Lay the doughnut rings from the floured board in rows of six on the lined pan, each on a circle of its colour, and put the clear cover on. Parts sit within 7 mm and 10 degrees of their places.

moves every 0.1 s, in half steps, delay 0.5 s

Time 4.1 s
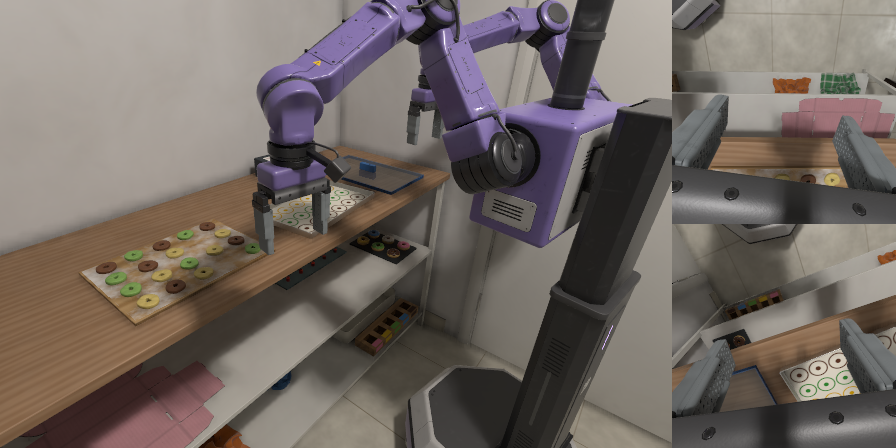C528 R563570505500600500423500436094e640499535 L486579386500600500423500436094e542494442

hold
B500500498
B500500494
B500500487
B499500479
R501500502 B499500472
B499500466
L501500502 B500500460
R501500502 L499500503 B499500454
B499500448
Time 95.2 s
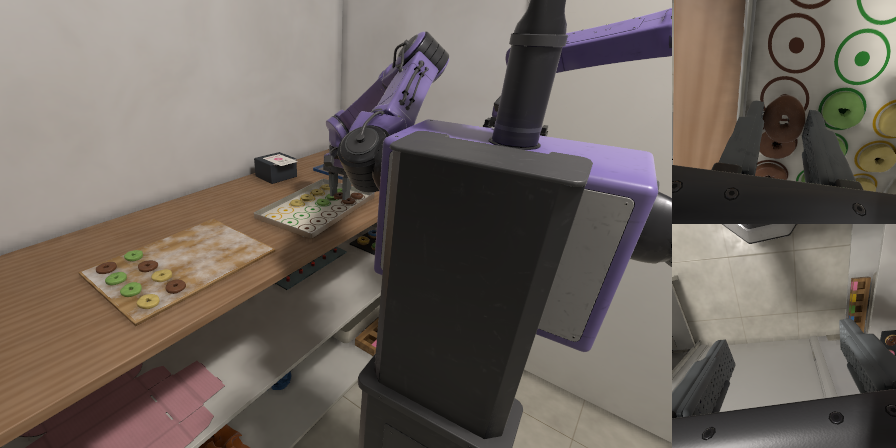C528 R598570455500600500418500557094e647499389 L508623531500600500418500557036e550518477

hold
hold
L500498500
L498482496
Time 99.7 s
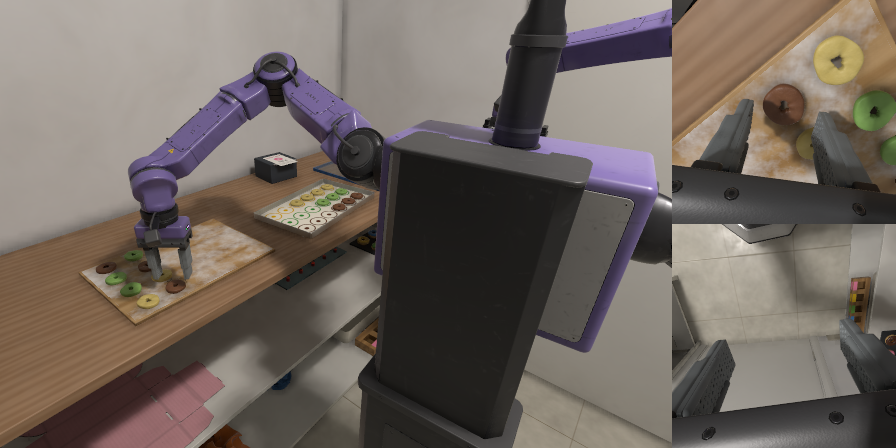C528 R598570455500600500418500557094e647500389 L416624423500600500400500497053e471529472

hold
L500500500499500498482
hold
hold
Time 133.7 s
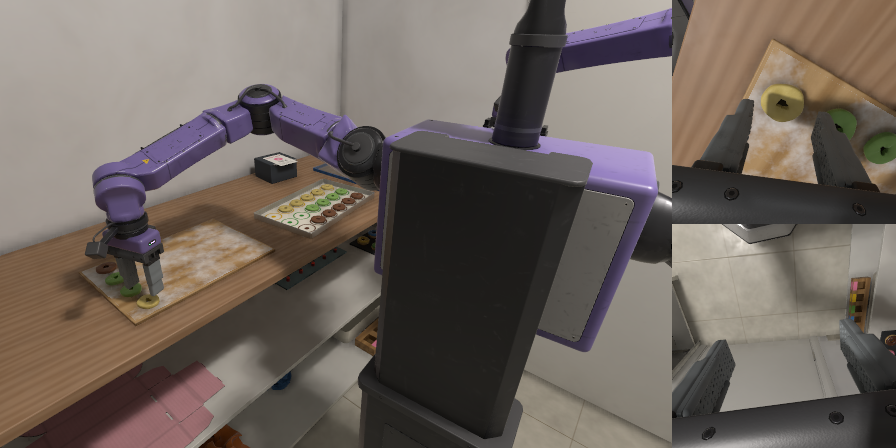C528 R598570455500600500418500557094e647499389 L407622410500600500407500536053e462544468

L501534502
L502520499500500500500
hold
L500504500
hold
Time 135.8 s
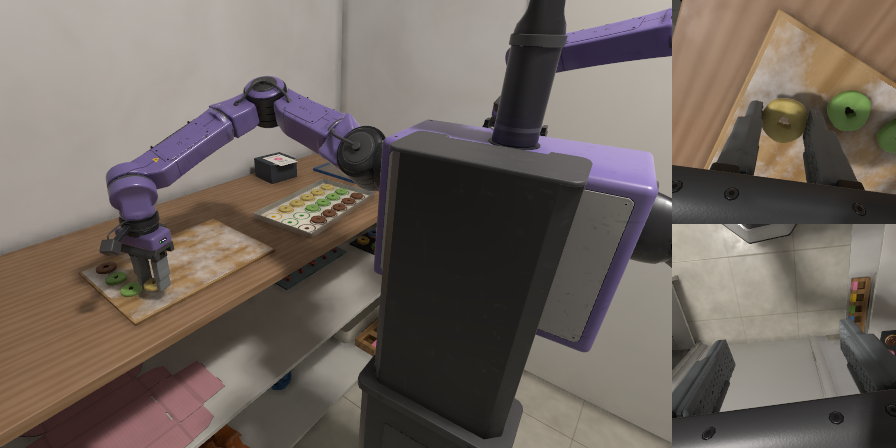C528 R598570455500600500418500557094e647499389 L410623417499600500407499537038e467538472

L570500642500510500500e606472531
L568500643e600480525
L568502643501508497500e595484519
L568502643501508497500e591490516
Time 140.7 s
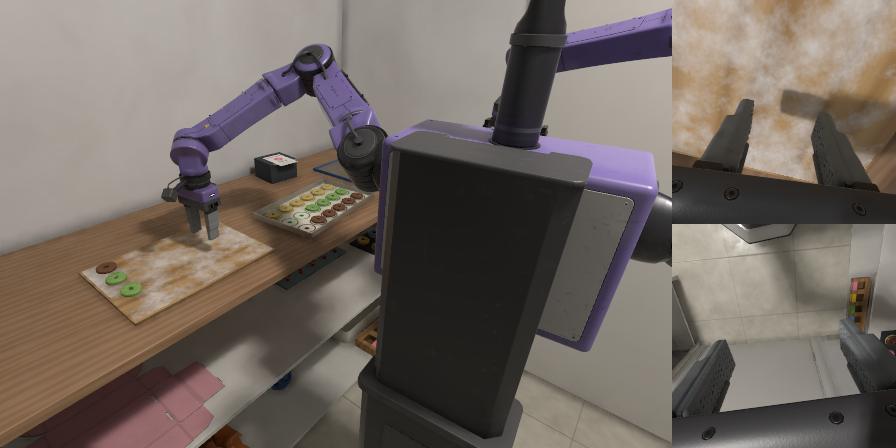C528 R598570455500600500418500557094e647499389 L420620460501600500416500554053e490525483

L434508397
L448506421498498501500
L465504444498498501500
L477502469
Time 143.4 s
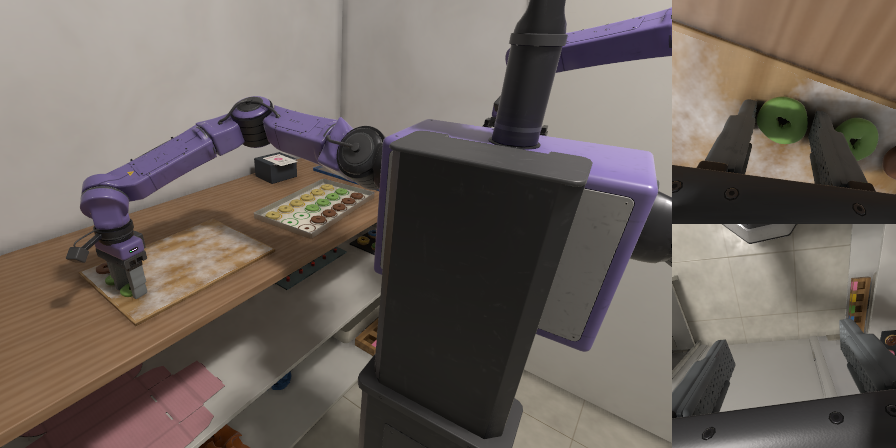C528 R598570455500600500418500557094e647499389 L394631420500600500414500551043e459550465

L525448528
L544442552
L570450579500502500500e569422557
L587462599
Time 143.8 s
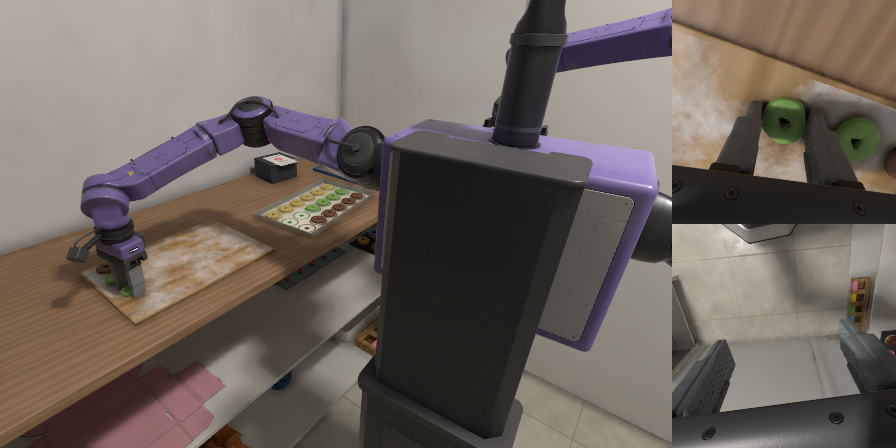C528 R598570455500600500418500557094e647499389 L394631420500600500414500551038e459549465

L598478614
L604488620
L607494621499504498500
L607496621
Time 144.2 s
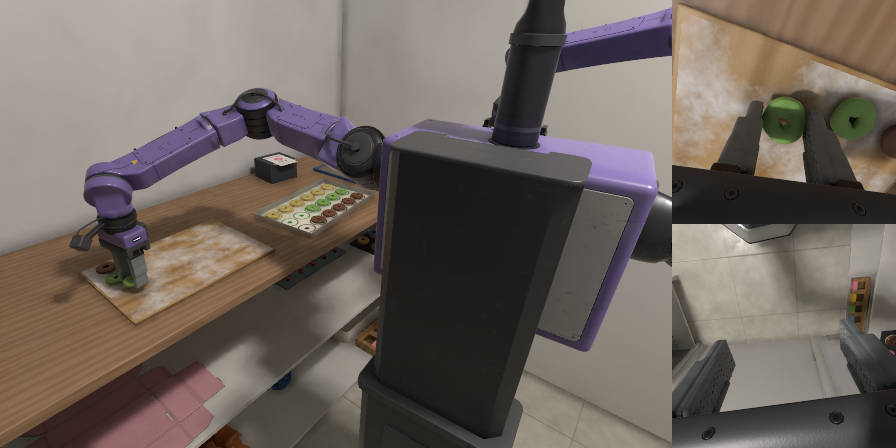C528 R598570455500600500418500557094e647499389 L396625423500600500414500551038e462544468

L607498621e617456539
L607498621e618464534
L607500621502502499500e619470527
L606502619e617474519
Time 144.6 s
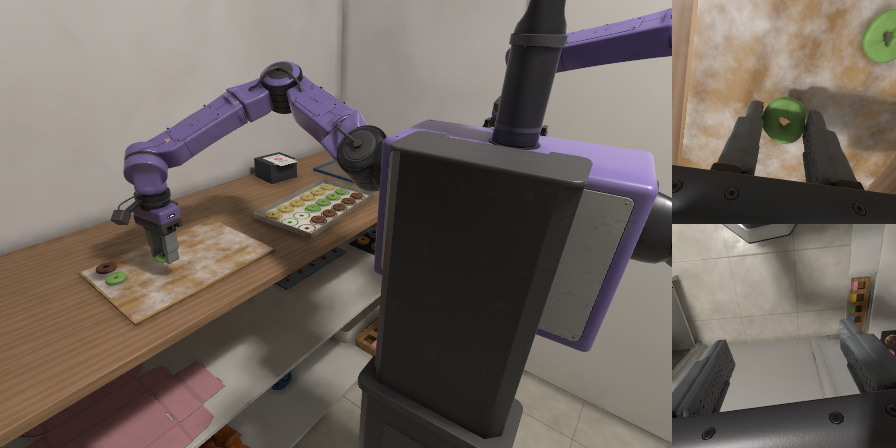C528 R598570455500600500418500557094e647499389 L410620438499600500414499551037e476532478

L606502619502504499500e615478511
L606502619e613484505
L604502620e608488501
L606504619499502498500e604492496
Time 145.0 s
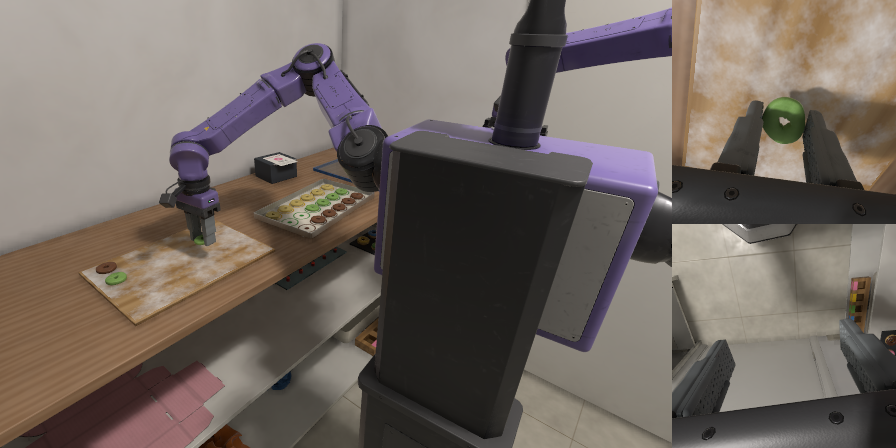C528 R598570455500600500418500557094e647499389 L426620457499600500415500553037e494524484

L604506620e595496492
L605506622e589500490
L605508622502502499500e582504489
L603508618502504499500e575508489
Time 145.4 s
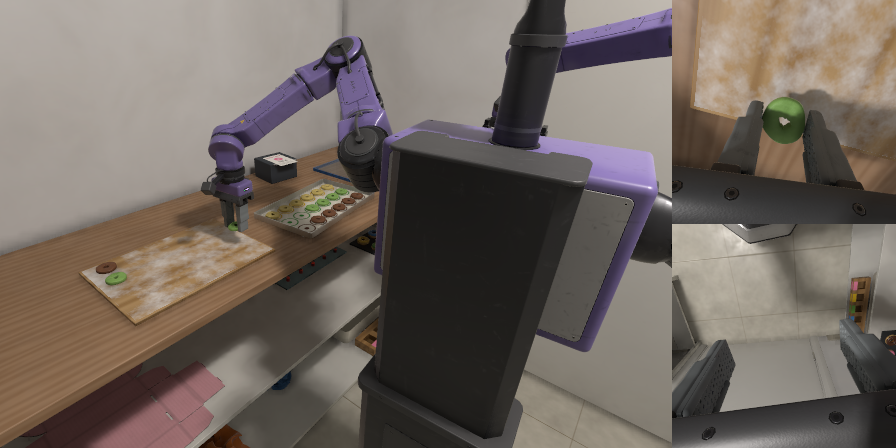C528 R598570455500600500418500557094e647499389 L442620475499600500416499554037e512520487

L596508608e563512491
L584506594e550512492
L564504573e536512495
L546504551
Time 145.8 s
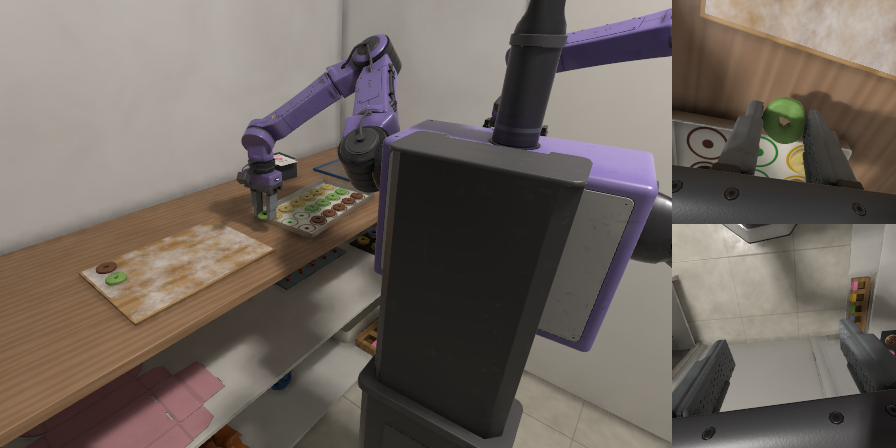C528 R598570455500600500418500557094e647499389 L457621493500600500416500555037e528520486

L526502529
hold
hold
L501500502
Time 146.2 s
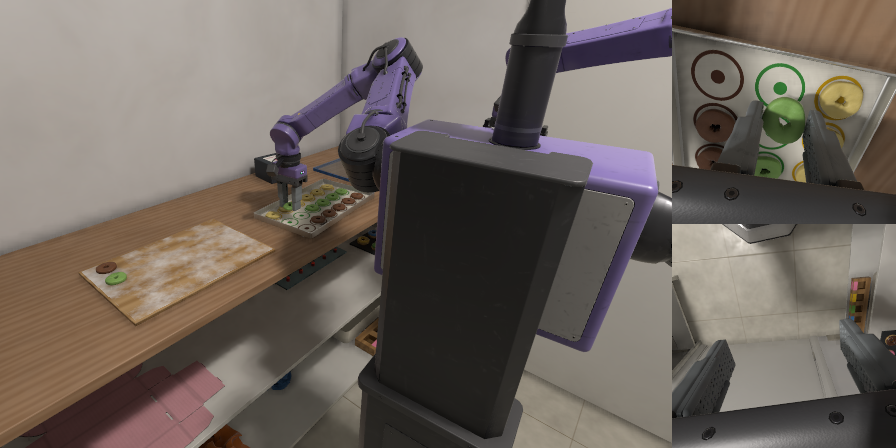C528 R598570455500600500418500557094e647499389 L472622510500600500417500556037e538521484

hold
hold
L499522498
L499544498500502500500
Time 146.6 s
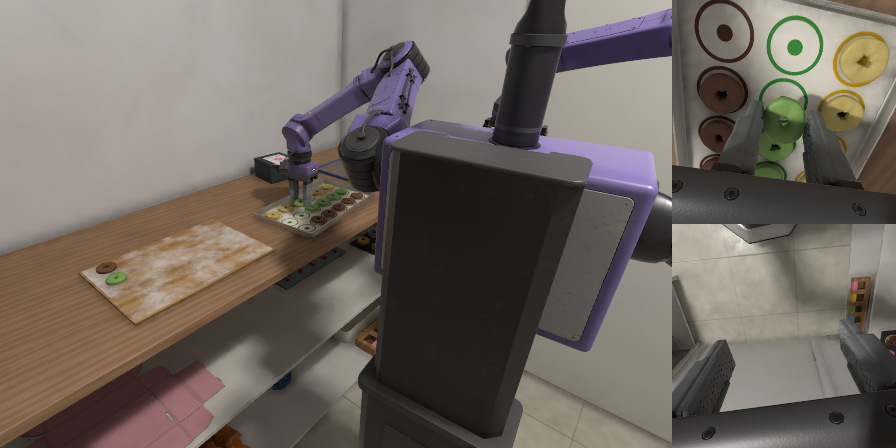C528 R598570455500600500418500557094e647499389 L478622517500600500417500556037e541522484

L499554498
L500550500
L500534500500500500500
L500522500500500500516
hold
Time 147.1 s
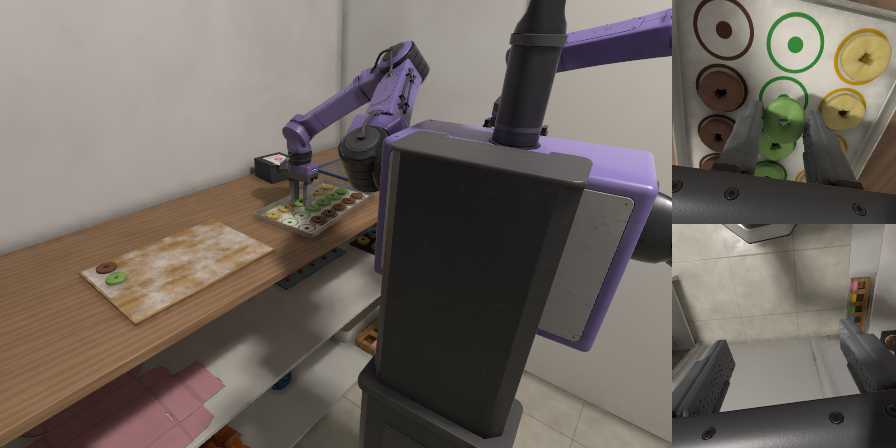C528 R598570455500600500418500557094e647499389 L478624517500600500417500556037e541522484

hold
hold
L500498500
L496482497
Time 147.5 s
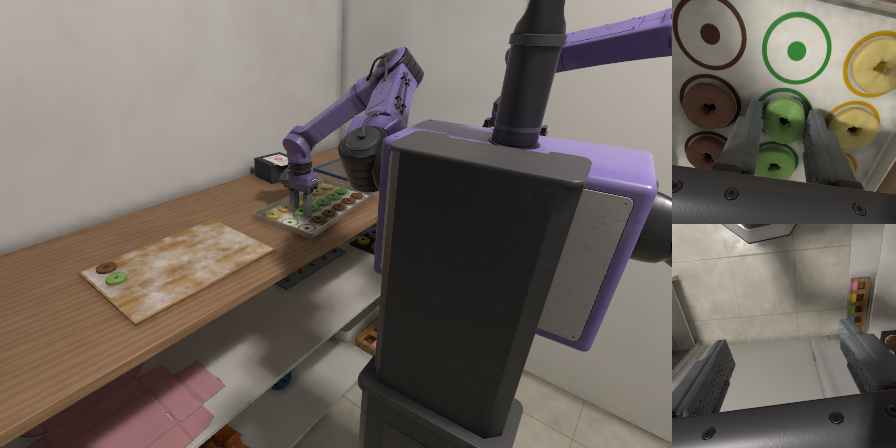C528 R598570455500600500418500557094e647499389 L478631517500600500418500557037e539526487

L491462491500498500500e508484489
L473444473500494500500e500474487
L452438455500488500500e489470488
L424446431500484500500e465470493
L402462413500482500500e445476501
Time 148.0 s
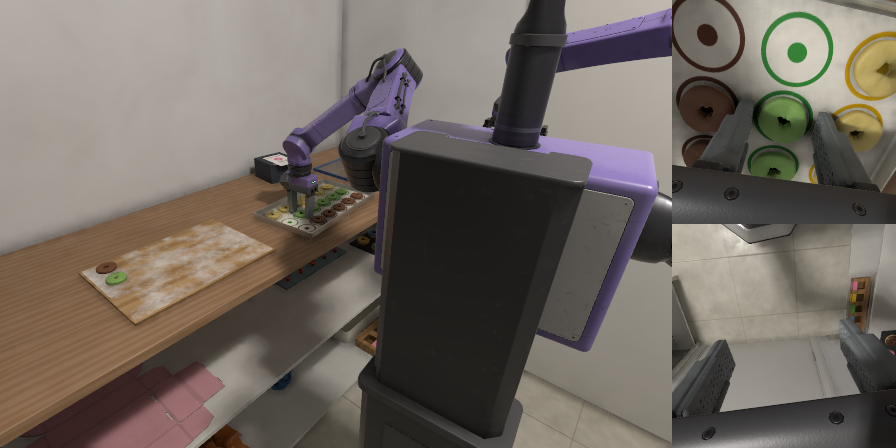C528 R598570455500600500418500557094e647499389 L478632517500600500418500557053e539526487

L387478398500482500500e426486509
L382488392500482500500e414494512
L381492390500482500500e405502512
L381494390498482501500e400506511
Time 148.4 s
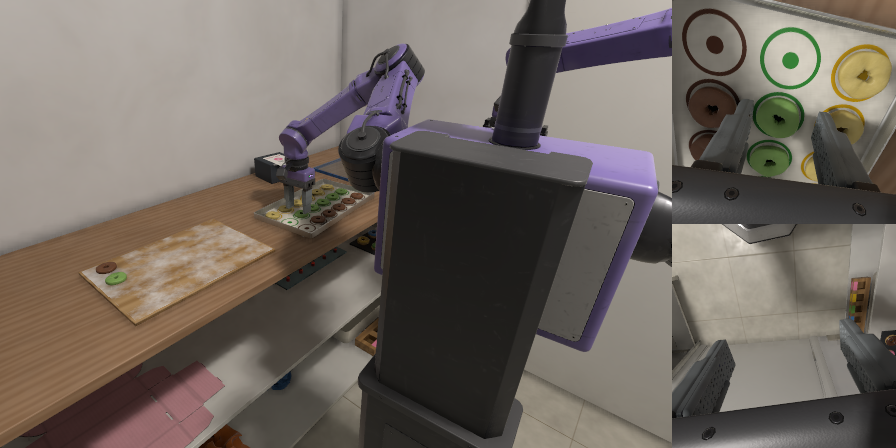C528 R598570455500600500418500557094e647499389 L475625514500600500416500555053e539523485

L381496390498482501500e394512507
L381498390498482501500e388516501
L379500391500482500500e385522496
L379502391500482500500
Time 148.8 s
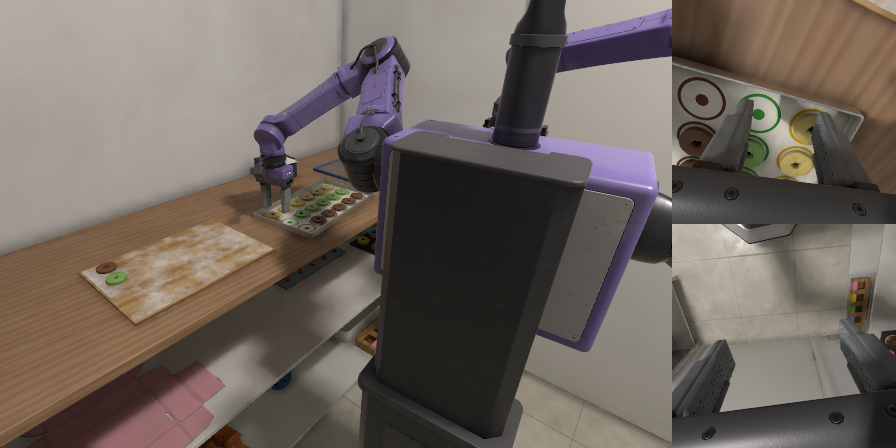C528 R598570455500600500418500557094e647499389 L459620500500600501412500547053e529520486

L379502391501482502500
L381504390499480503500
L381504390499480503500e383542468
L381504390498480501500e384550462
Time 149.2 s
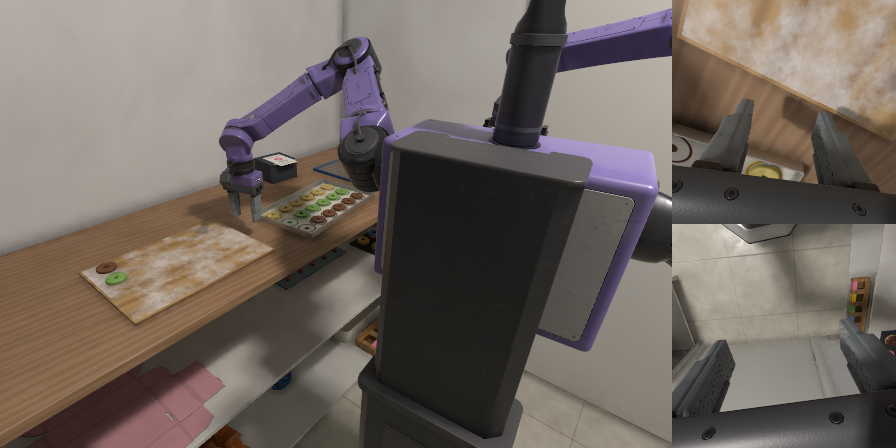C528 R598570455500600500418500557094e647499389 L441619484501600500408500538053e513521487

L379506391498482501500e387556454
L379506391498482501500e390564446
L379506391501482502500
L382506392501482502500
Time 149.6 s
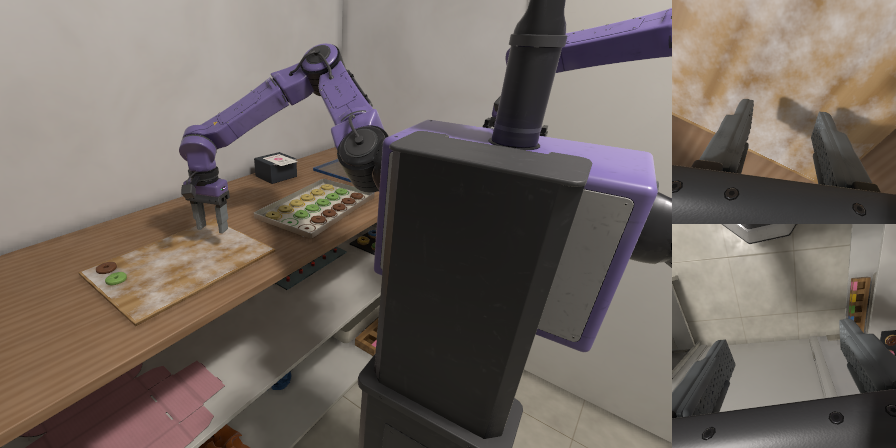C528 R598570455500600500418500557094e647500389 L423620468501600501404501529053e494525485

L391506401501482502500
L405508416499482503500
L427508436499486503500
L449506457499488503500
